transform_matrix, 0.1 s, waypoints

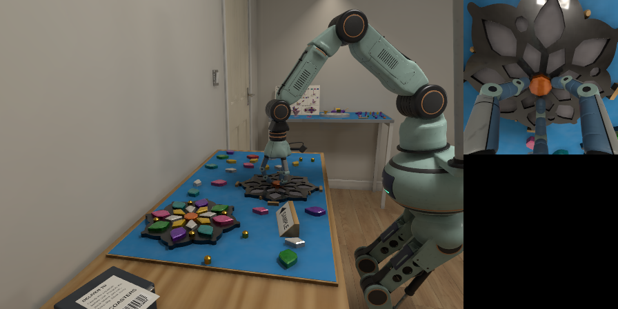R 457 165 43, 0 0 -100, 38 92 -1, 41, tips 0 -29 147, 25 14 146, -24 14 146. Base. Camera 359 1228 433, 24 -94 -26, -97 -24 -3
matrix: -0.924 0.383 -0.004 0.457 0.383 0.924 -0.005 0.165 0.002 -0.006 -1.000 0.043; gripper: 0.041; thumb: 0.000 -0.029 0.147; index: 0.025 0.014 0.146; middle: -0.024 0.014 0.146
base: 0.000 0.000 0.000

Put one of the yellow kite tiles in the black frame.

matrix: -0.924 0.383 -0.004 0.462 0.383 0.924 -0.005 0.155 0.002 -0.006 -1.000 0.062; gripper: 0.042
